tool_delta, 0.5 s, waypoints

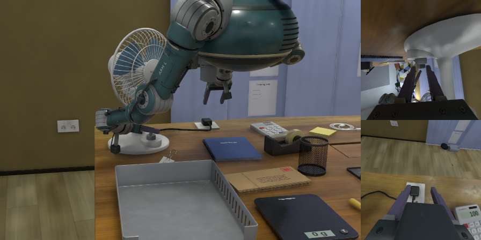R 127 410 1727, -12 73 68, 98 0 18, 54. L -94 451 1479, 53 37 77, -82 0 57, 27. Camera 519, 0 27 96, 100 0 0

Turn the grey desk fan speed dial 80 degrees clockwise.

R500500500 L499502502500500500480
